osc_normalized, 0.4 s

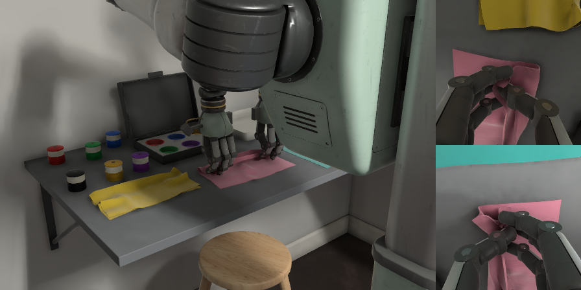R 477 -225 25, -1 0 -100, -100 2 1, 0, tips 0 1 141, 23 -2 142, 0 17 148, -23 -1 143. L 491 -54 24, -2 -1 -100, 100 -1 -2, 0, tips 0 -4 141, 23 -4 142, 0 -20 147, -23 -9 144. Base. Camera -349 582 479, 74 -57 -35, -61 -79 -1

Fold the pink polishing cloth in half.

[0.002, -0.006, -0.019, -0.002, 0.039, 0.001, 0.38, 0.000, -0.308, 0.080, 0.000, 0.209, 0.036, 0.000, 0.233, 0.045, 0.000, 0.256, 0.035, 0.002, -0.001, -0.021, -0.005, 0.043, 0.000, 0.42, 0.000, 0.294, 0.090, 0.000, -0.185, 0.029, 0.000, -0.221, 0.035, 0.000, -0.177, 0.032, 0.000, 0.000, 0.000]
